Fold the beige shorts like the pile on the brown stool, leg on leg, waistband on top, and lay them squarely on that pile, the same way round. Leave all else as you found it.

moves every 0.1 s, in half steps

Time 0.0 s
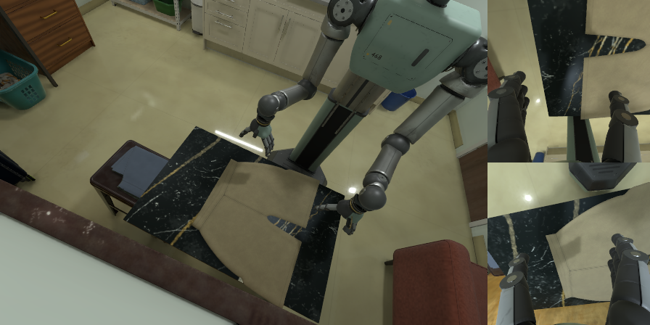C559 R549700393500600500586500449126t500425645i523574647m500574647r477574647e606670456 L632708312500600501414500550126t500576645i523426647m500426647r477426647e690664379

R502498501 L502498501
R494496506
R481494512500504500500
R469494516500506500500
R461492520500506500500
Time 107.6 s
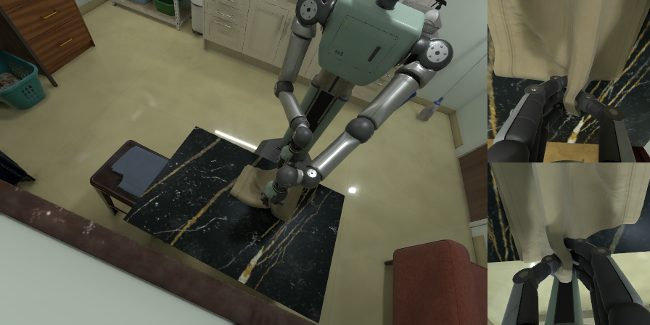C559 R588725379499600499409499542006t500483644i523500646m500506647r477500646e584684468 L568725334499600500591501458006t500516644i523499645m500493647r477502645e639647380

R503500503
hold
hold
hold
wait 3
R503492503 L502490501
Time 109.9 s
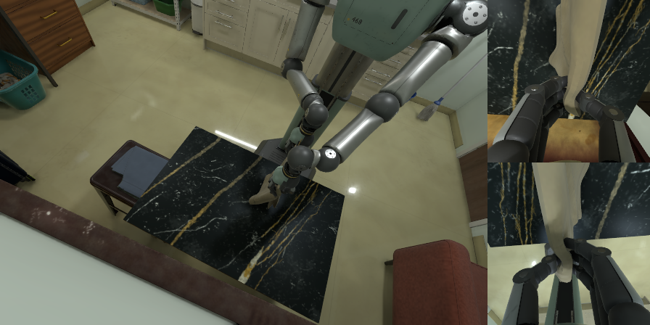C559 R588692379499600499409499542006t500483644i523500646m500506647r477500646e583653468 L567693334499600500591501458006t500516644i523499645m500493647r477502645e639617380

R503486503e504478499 L502482501e496468494
R503494503e503494497
Ri500486493e501500496
hold
L502494501
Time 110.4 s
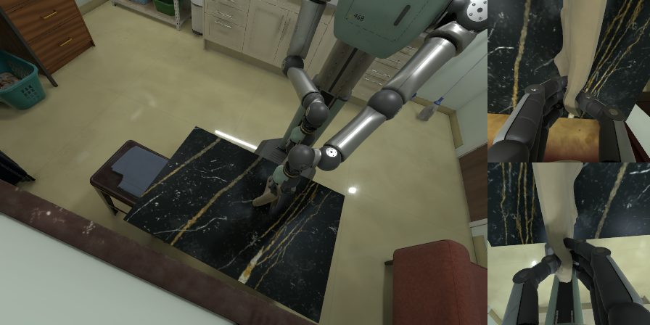C559 R588691379499600499409499542006t500483644i523500646m500506647r477500646e584650468 L567691334499600500591501458006t500516644i523499645m500493647r477502645e639614380

hold
R502488505501500498500 L502484501
R503478503503500497500 L502472501498502499500
R504474501 L501468503
R501474503 L501468503
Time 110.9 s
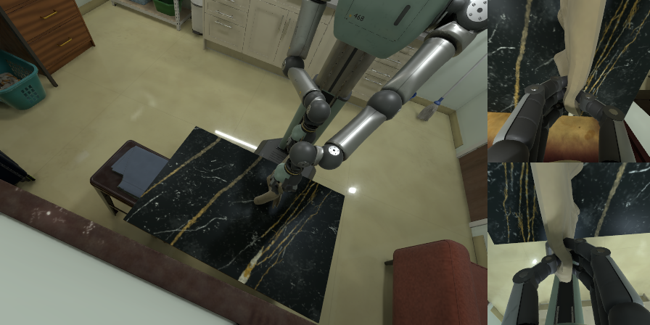C559 R589687379500600500409500542006t500483644i523500646m500506647r477500646e584650467 L568687334500600500591500458006t500516644i523499645m500493647r477502645e639614380

R501474503 L501470503
R501476503 L501474503
R501478503 L502476501
R501480503 L503476499500498500500
R500482500500496500500 L504478495500496500500
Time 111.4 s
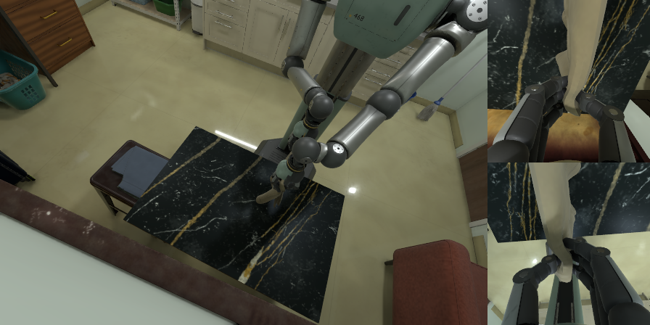C559 R588682379500600500409500542006t500483644i523499646m500506647r477500646e583649465 L568682334500600500591500459006t500516644i523499645m500493647r477502645e639615381

R499484497500494500500 L506480494500496500500
R499486497501492498500 L509482493500494500500
R497488497500492500500 L510486489500492500500
R496490494500490500500 L512488485498490499500
R494492494500488500500 L514488484498488499500
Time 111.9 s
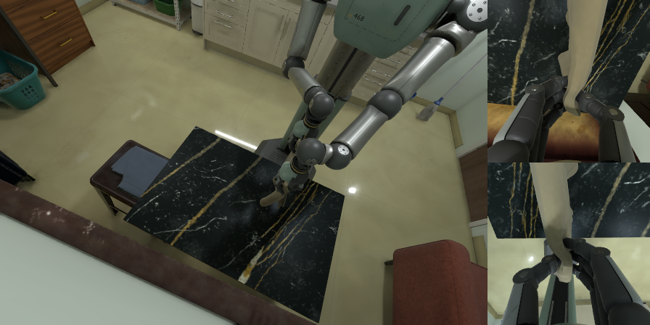C559 R587679377500600500406500534006t500483644i523499646m500506647r477500646e583649463 L570679331500600500594500466006t500516644i523499645m500492647r477502645e639614380

R493494491500486500500 L517490483499486502500
R491496490502484501500 L518492481499484502500
R491496488501482503500 L518494479499484502500
R490498486499482502500 L518494479499482502500r500513493
R488498485499482502500 L521494478501480503500
